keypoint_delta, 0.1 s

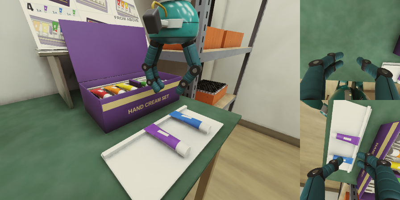R 42 88 260, 1 100 3, -87 0 48, 32, tips 0 -25 145, 12 24 147, -12 24 147. L -297 70 112, 1 100 -1, 72 0 69, 31, tips 0 25 145, 12 -24 146, -12 -24 146. Base. Head -25 25. Camera 215, 0 42 91, 100 0 0

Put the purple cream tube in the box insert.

R505505482511498513492500489t500500500i500499500m500500500 L500500500503500503497500497t500500500i500500500m500500500 B500500500 E500500
